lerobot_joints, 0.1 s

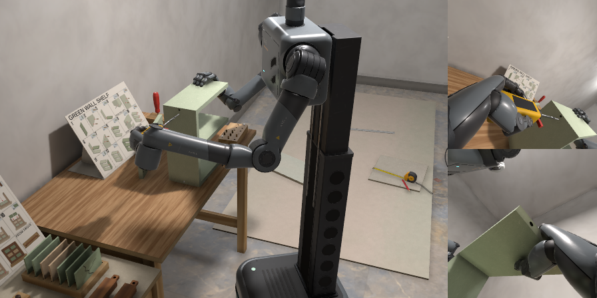R joints -40 48 -9 102 10 80 30, 334 -326 333, 74 67 -2, 1 1 100, 11, tips 17 32 123, 25 59 124, 6 60 124, -14 60 121. L joints 23 16 -1 86 93 -84 13, 551 54 334, -54 -81 -23, -83 56 1, 35, tips 17 -21 123, 26 -72 125, 6 -73 125, -14 -67 121. Torso joints 800. Base. Camera 558 1568 1092, -14 -86 -48, -98 17 -1
{"right_j1.pos": -40.4, "right_j2.pos": 47.9, "right_j3.pos": -9.2, "right_j4.pos": 102.3, "right_j5.pos": 10.2, "right_j6.pos": 80.4, "right_j7.pos": 29.7, "right_grip.pos": 11, "right_thumb_x.pos": 16.7, "right_thumb_y.pos": 32.2, "right_thumb_z.pos": 123.2, "right_index_x.pos": 24.6, "right_index_y.pos": 59.3, "right_index_z.pos": 124.1, "right_middle_x.pos": 5.6, "right_middle_y.pos": 59.9, "right_middle_z.pos": 124.1, "right_ring_x.pos": -13.7, "right_ring_y.pos": 60.0, "right_ring_z.pos": 120.8, "left_j1.pos": 23.3, "left_j2.pos": 15.7, "left_j3.pos": -0.5, "left_j4.pos": 86.4, "left_j5.pos": 93.0, "left_j6.pos": -83.8, "left_j7.pos": 12.6, "left_grip.pos": 36, "left_thumb_x.pos": 17.3, "left_thumb_y.pos": -21.1, "left_thumb_z.pos": 123.3, "left_index_x.pos": 25.8, "left_index_y.pos": -72.2, "left_index_z.pos": 124.8, "left_middle_x.pos": 5.6, "left_middle_y.pos": -72.7, "left_middle_z.pos": 124.8, "left_ring_x.pos": -14.4, "left_ring_y.pos": -67.4, "left_ring_z.pos": 120.7, "t1.pos": 800.0, "forward.pos": 0.0, "left.pos": 0.0, "turn_left.pos": 0.0}

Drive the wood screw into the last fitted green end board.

{"right_j1.pos": -40.7, "right_j2.pos": 47.8, "right_j3.pos": -9.2, "right_j4.pos": 102.7, "right_j5.pos": 10.6, "right_j6.pos": 80.0, "right_j7.pos": 29.9, "right_grip.pos": 0, "right_thumb_x.pos": 28.0, "right_thumb_y.pos": 84.5, "right_thumb_z.pos": 87.0, "right_index_x.pos": 21.8, "right_index_y.pos": 28.9, "right_index_z.pos": 106.6, "right_middle_x.pos": 5.6, "right_middle_y.pos": 43.5, "right_middle_z.pos": 115.5, "right_ring_x.pos": -12.8, "right_ring_y.pos": 51.3, "right_ring_z.pos": 117.5, "left_j1.pos": 23.5, "left_j2.pos": 15.3, "left_j3.pos": -0.6, "left_j4.pos": 85.9, "left_j5.pos": 93.2, "left_j6.pos": -83.6, "left_j7.pos": 12.6, "left_grip.pos": 21, "left_thumb_x.pos": 26.7, "left_thumb_y.pos": -76.3, "left_thumb_z.pos": 92.2, "left_index_x.pos": 22.8, "left_index_y.pos": -38.0, "left_index_z.pos": 111.6, "left_middle_x.pos": 5.6, "left_middle_y.pos": -52.2, "left_middle_z.pos": 117.5, "left_ring_x.pos": -15.5, "left_ring_y.pos": -60.5, "left_ring_z.pos": 118.8, "t1.pos": 800.3, "forward.pos": 0.1, "left.pos": 0.0, "turn_left.pos": 0.0}
